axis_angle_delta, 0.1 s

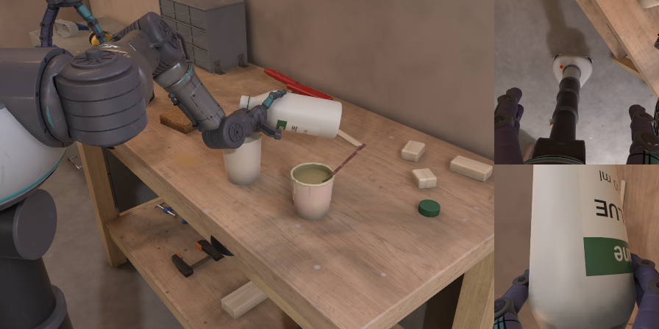R 485 -332 168, 85 -51 -11, -1 19 -98, 69, tips 0 -37 96, 8 43 96, -8 42 96. L 275 -26 378, 0 0 -100, 0 -100 0, 83, tips 0 50 96, 8 -49 97, -8 -49 97. Camera -460 -430 600, 85 15 -51, 15 -99 -5

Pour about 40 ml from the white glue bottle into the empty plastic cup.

right position: 0.0 -0.1 0.4; rotation: 0.99 0.11 0.00 6.4; gripper: 5.4; thumb: 0.0 4.4 -1.6; index: 0.0 -4.3 -0.7; middle: 0.0 -4.3 -0.7
left position: 0.0 0.0 0.0; rotation: -0.41 -0.86 -0.30 0.1
